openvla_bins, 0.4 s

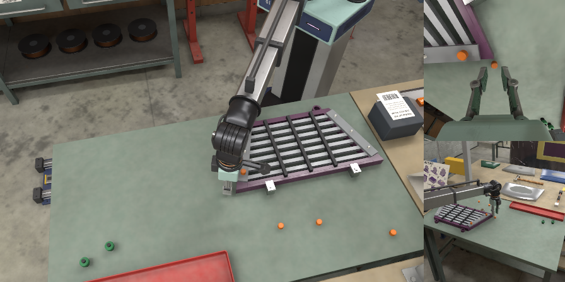R 47 126 1024, 1 57 82, -14 82 -56, 28. Base. Camera 965, -1 -57 -82

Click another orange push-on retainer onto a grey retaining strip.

128 138 143 128 128 128 75 128 128 128
